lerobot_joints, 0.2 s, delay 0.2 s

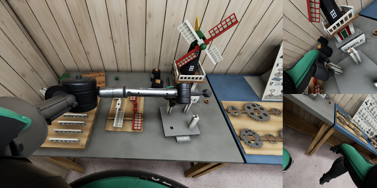R joints -47 -1 45 108 68 -50 -64, 115 -449 797, 1 1 -100, 100 0 1, 96, tips 15 -12 123, 21 106 124, 4 106 125, -13 107 122, -28 104 102. L joints 58 15 -84 87 22 -88 94, 491 -6 938, 0 1 -100, -94 -34 -1, 7, tips 14 -32 124, 15 -62 125, 7 -45 63, -10 -43 56, -22 -42 51. Torso joints 400. Base. Head 17 49. Camera 79 23 1455, 62 19 -76, 30 -96 0
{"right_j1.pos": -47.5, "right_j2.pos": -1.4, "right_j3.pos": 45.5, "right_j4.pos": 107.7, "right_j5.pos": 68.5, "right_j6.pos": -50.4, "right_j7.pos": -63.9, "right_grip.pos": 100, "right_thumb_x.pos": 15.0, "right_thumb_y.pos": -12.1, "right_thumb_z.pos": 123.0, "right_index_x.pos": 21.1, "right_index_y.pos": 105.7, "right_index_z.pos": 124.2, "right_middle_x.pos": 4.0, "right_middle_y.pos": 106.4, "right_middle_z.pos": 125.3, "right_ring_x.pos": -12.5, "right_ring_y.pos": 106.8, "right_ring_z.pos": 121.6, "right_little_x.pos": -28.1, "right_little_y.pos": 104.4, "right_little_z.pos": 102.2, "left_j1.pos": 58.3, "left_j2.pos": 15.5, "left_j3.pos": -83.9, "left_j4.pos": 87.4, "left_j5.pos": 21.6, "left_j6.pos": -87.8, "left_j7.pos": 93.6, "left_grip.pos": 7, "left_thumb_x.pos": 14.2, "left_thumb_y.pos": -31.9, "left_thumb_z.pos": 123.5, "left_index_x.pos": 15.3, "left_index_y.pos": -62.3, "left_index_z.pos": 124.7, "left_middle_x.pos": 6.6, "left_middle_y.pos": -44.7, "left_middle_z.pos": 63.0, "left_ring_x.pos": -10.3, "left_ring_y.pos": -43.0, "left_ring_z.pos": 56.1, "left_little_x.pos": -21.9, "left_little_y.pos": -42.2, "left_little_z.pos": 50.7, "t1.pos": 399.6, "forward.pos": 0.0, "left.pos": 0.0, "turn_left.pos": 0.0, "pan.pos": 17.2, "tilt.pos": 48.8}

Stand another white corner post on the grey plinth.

{"right_j1.pos": -47.4, "right_j2.pos": -1.3, "right_j3.pos": 45.5, "right_j4.pos": 107.7, "right_j5.pos": 68.4, "right_j6.pos": -50.4, "right_j7.pos": -63.8, "right_grip.pos": 100, "right_thumb_x.pos": 14.9, "right_thumb_y.pos": -12.0, "right_thumb_z.pos": 123.1, "right_index_x.pos": 21.1, "right_index_y.pos": 105.6, "right_index_z.pos": 124.3, "right_middle_x.pos": 3.9, "right_middle_y.pos": 106.3, "right_middle_z.pos": 125.3, "right_ring_x.pos": -12.6, "right_ring_y.pos": 106.7, "right_ring_z.pos": 121.6, "right_little_x.pos": -28.2, "right_little_y.pos": 104.3, "right_little_z.pos": 102.2, "left_j1.pos": 57.7, "left_j2.pos": 15.2, "left_j3.pos": -84.2, "left_j4.pos": 86.4, "left_j5.pos": 21.1, "left_j6.pos": -86.9, "left_j7.pos": 93.8, "left_grip.pos": 7, "left_thumb_x.pos": 13.7, "left_thumb_y.pos": -31.2, "left_thumb_z.pos": 123.6, "left_index_x.pos": 15.4, "left_index_y.pos": -63.4, "left_index_z.pos": 124.7, "left_middle_x.pos": 6.6, "left_middle_y.pos": -44.8, "left_middle_z.pos": 63.0, "left_ring_x.pos": -10.4, "left_ring_y.pos": -43.3, "left_ring_z.pos": 56.1, "left_little_x.pos": -21.5, "left_little_y.pos": -42.2, "left_little_z.pos": 50.5, "t1.pos": 399.6, "forward.pos": 0.1, "left.pos": 0.1, "turn_left.pos": 0.0, "pan.pos": 17.1, "tilt.pos": 48.7}
